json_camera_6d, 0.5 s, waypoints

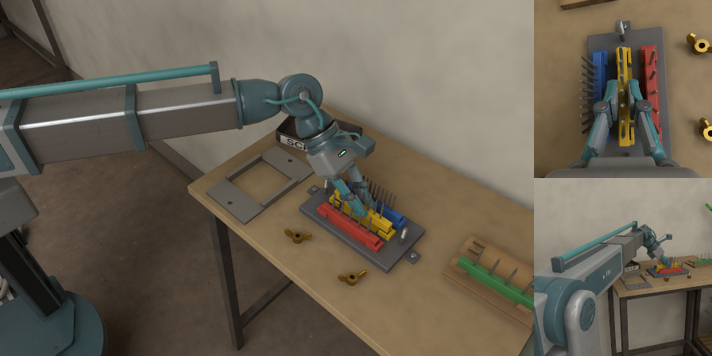R 171 48 738, 53 81 26, -71 59 -39, 11. Base. Camera 609, -2 -71 -71
{"arm": {"position": [0.171, 0.048, 0.738], "rotation": [0.471, -0.025, -0.882, -0.707, 0.587, -0.395], "gripper": 0.011}, "base": [0.000, 0.000, 0.000]}

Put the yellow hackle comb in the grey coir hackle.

{"arm": {"position": [0.170, 0.053, 0.738], "rotation": [0.458, -0.050, -0.888, -0.705, 0.589, -0.396], "gripper": 0.000}, "base": [-0.001, 0.000, 0.000]}
